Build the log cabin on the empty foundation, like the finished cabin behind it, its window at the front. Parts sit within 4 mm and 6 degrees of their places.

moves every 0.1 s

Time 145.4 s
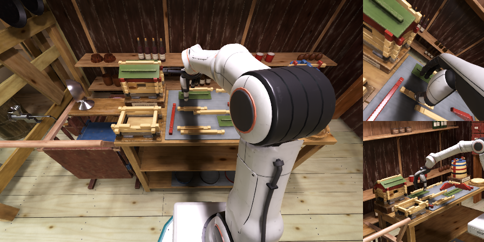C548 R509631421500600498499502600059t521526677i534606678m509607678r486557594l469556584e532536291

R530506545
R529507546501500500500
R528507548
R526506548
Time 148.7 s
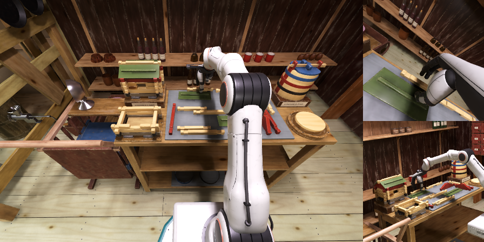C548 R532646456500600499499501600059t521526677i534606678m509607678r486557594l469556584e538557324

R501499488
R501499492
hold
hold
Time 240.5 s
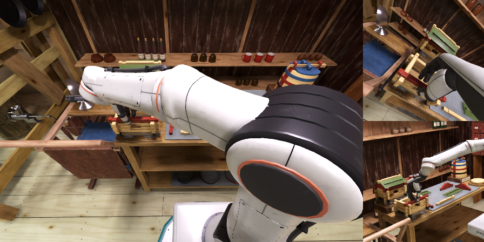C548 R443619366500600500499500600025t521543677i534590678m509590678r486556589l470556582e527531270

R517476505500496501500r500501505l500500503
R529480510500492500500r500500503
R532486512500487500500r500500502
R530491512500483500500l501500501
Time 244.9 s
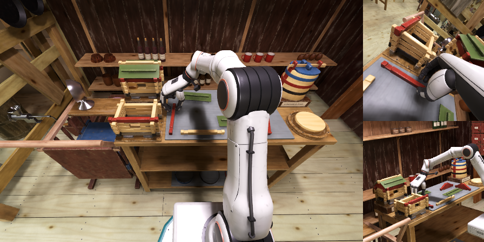C548 R489645405501600499400501507025t521543677i534590678m509589678r486557594l470556585e533547311

R501514499
R501512499
R501506499
hold
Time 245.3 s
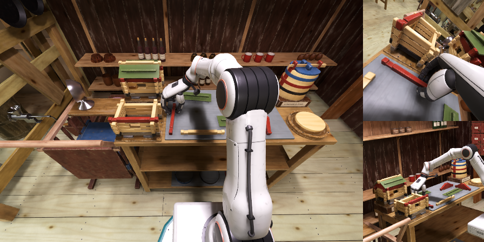C548 R489650405501600499400501507025t521543677i534590678m509589678r486557594l470556585e532548313

hold
Rt500503500i500497500m500496500
Rt500505500i500495500m500494500
Rt500505500i500495500m500494500
Rt500505500i500494500m500494500
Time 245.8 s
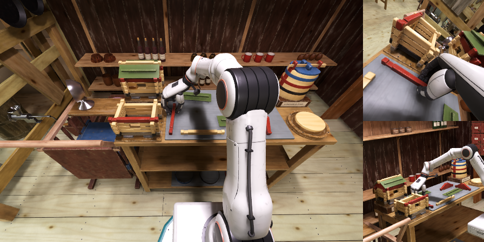C548 R489649405501600499400501507017t522547677i534585678m509585679r486557594l470556585e533548313

Rt499500500i500494500m500499499
Rt500502499i499499500m500498499
Rt501510497i499497498m500496498r500500498l500500498
Rt502518495i498495497m499493497r500500496l500500496
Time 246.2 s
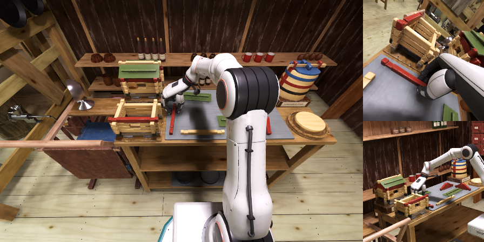C548 R489649405501600499400501507015t521547677i534583678m509583678r486557593l470556584e533548313

Rt502521494i498492497m499491496r500500496l501500496
Ri498491497r500500496l501501496
R500499499t501518494m500490496r500500496l501501496
Rr500500496
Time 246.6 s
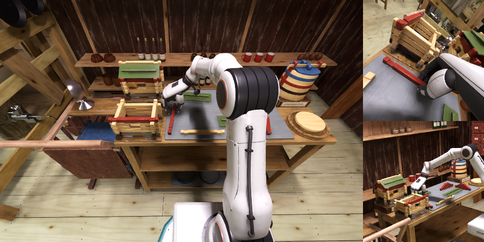C548 R489650405501600499400501507013t522549677i533584678m509583678r486557588l470557579e532548313

Rr500501496l500501497
Rr500501496l500501497
hold
Rr499501497l500501497
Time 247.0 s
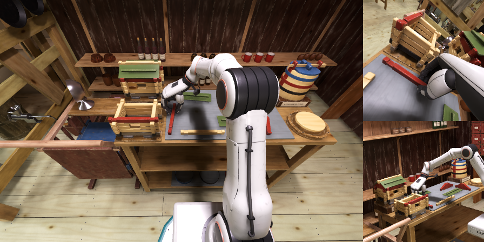C548 R489650405501600499400501507013t522549676i533584678m509583678r487558583l470558575e532548313

R501494499
R500489499r499502498l500501498
R500484499
R500482499
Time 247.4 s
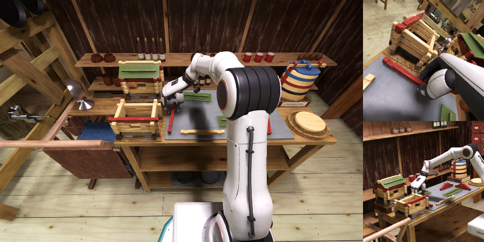C548 R489646405501600500400501506013t522549676i533584678m509583678r486559581l469559573e533547311

R501484499i499491497r500502499
R501489499
R501494499
hold
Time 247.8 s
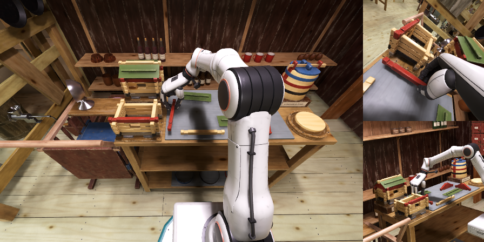C548 R489641405501600500400501507013t522549676i534583678m510583678r486561580l469559573e533546310

hold
hold
R500488499
R500475498
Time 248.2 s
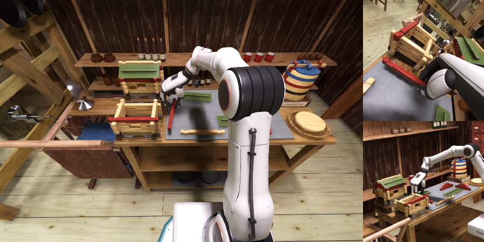C548 R489638405500600500400500507013t522549676i534583678m510583678r486561580l469559573e533546310

R500462497
R500456495500502500500
R499450494500506500500
R498451491500511500500
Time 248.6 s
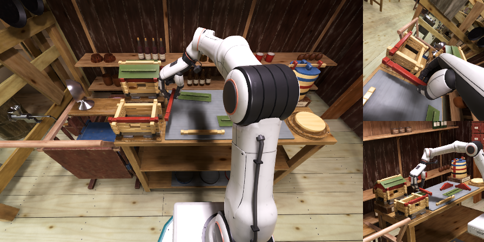C548 R488619403500600500401500513013t522549676i534583678m510583678r486561580l469559573e533542303

R498460491500516500500
R498468491500518500500
R498475491500518500500
R498477490500518500500
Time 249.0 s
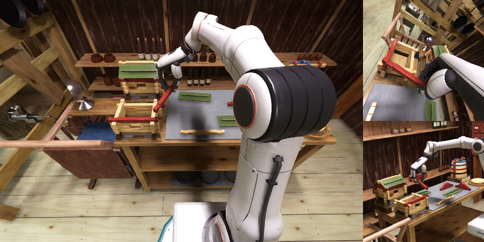C548 R487606399501600500408501539013t522549676i534583678m510583678r486561580l469559573e534536291

R497478489500518500500
R496478488500518500500
R495479486500518500500
R495480485501518500500
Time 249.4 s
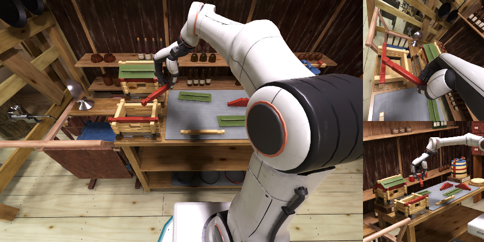C548 R485598395500600499420501560013t522549676i534583678m510583678r486561580l469559573e535532279

R494482484501518500500
R492483484501518500500
R489485484500518500500
R486488485500518500500
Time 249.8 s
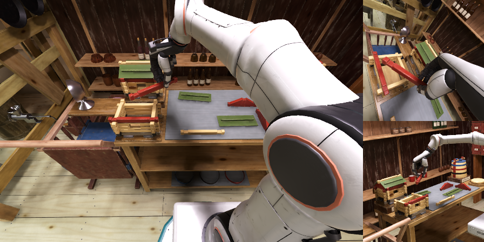C548 R481591388500600500443501582013t522549676i534583678m510583678r486561580l469559573e536530267

R482493489500519500500
R479496493500519500500
R478501500500518500500
R478504505500518500500
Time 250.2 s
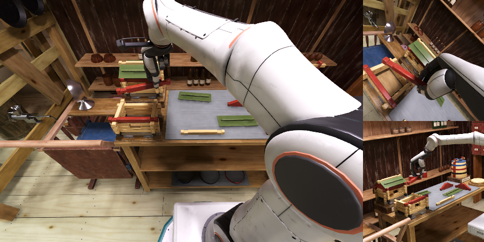C548 R472590387501600500468500595013t522549676i534583678m510583678r486561580l469559573e536530265

R478509509500518501500
R478514511500518501500
R477526514500516500500
R478536516500512500500
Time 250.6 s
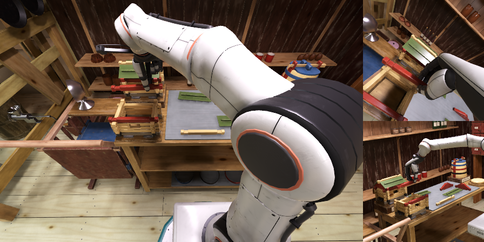C548 R463596391500600499490501600013t522549676i534583678m510583678r486561580l469559573e529532274

R483542512501507500500
R490541507
R496533502
R500523501
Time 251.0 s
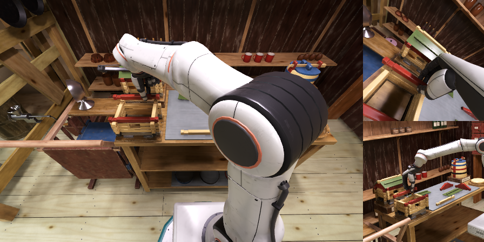C548 R458615395501600500497500600013t522549676i534583678m510583678r486561580l469559573e524534280

R502512499
R502503499
hold
hold
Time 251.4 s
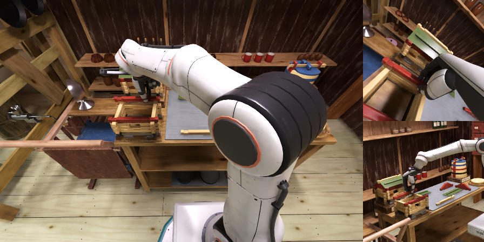C548 R458617395500600500497500600013t522549676i534583678m510583678r486561580l469559573e524534280

R502503499
R502506499501500501500
R502508499
R501508499
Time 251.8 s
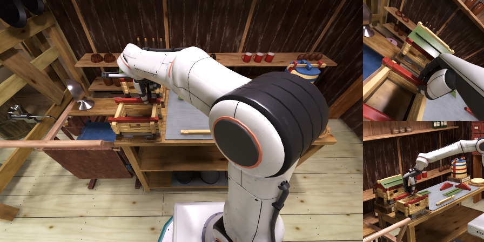C548 R458620395500600501497499600013t522549676i534583678m510583678r486561580l469559573e524534280

R501508500
R501506500
R501502499
hold
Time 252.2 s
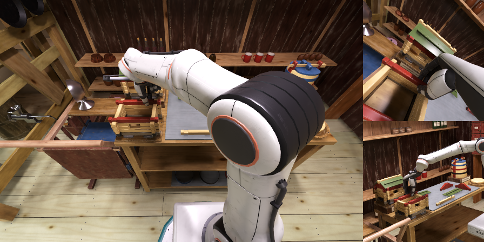C548 R458622395500600501497499600013t522549676i534583678m510583678r486561580l469559573e523534281

hold
hold
R501499499500501500500t500509497i499496498m499495498
R501499499501501500500t500501500i500499500m500499500
Rt500499500i500501500m500501500
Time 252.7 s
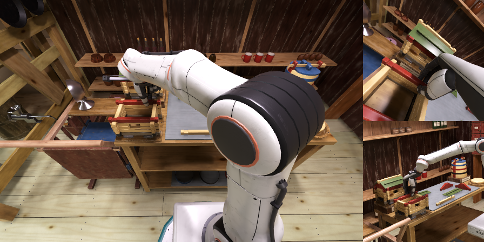C548 R458622395500600502497498600015t522547677i534584678m509583678r486561580l469559573e523534280

Rt500499500i500502500m500502500
Rt500499500i500503500m500502500
Rt500498500i500503500m500503500
Rt500495500i500505500m500506500r500499502l500499502
